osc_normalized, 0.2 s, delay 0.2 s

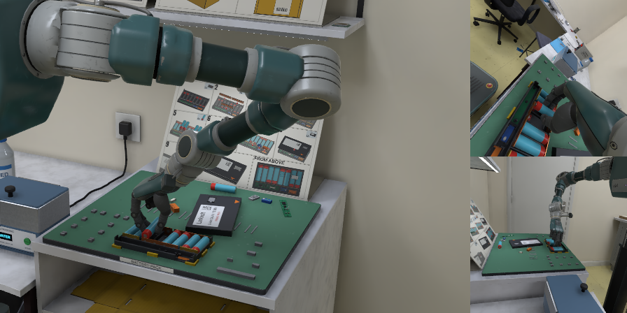R 348 -110 46, 12 2 -99, -2 100 2, 13, tips 15 33 124, 23 61 125, 6 61 125, -10 42 56, -22 42 51. Base. Camera -780 -726 677, 88 34 -34, 37 -93 4

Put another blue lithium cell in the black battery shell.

[0.002, 0.004, -0.011, -0.009, 0.065, -0.001, 1.00, 0.000, 0.000, 0.000, 0.000, 0.000, 0.000, 0.000, 0.000, 0.000, 0.000, 0.000, 0.000, 0.000, 0.000, 0.000, 0.000, 0.000, 0.000]
